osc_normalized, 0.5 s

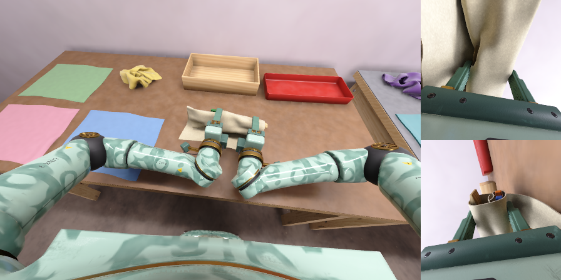R 499 -125 60, 97 -18 -16, -16 3 -99, 56. L 523 -3 60, 97 -15 -17, 17 -2 99, 69. Base. Camera 169 4 480, 54 3 -84, 6 -100 0

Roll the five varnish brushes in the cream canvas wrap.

[0.000, 0.000, 0.000, 0.000, 0.000, 0.000, 0.02, -0.003, -0.001, -0.001, 0.003, -0.005, 0.000, -0.22, 0.000, 0.000, 0.000]
